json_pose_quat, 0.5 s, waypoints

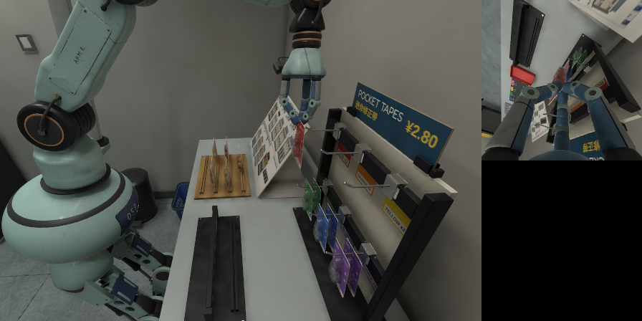R 561 -56 324, -5 -22 -97, 100 -3 -4, 0, tips 0 -7 147, 5 5 146, -6 5 146. Base. Camera 400 -563 530, 3 85 -53, 100 -5 -2
{"arm": {"position": [0.561, -0.056, 0.324], "rotation": [0.061, 0.712, 0.693, -0.095], "gripper": 0.000, "thumb": [0.000, -0.007, 0.147], "index": [0.005, 0.005, 0.146], "middle": [-0.006, 0.005, 0.146]}, "base": [0.000, 0.000, 0.000]}

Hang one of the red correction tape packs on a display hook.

{"arm": {"position": [0.583, -0.055, 0.314], "rotation": [0.061, 0.712, 0.693, -0.096], "gripper": 0.007, "thumb": [0.000, 0.009, 0.137], "index": [-0.011, -0.007, 0.133], "middle": [0.012, -0.007, 0.133]}}
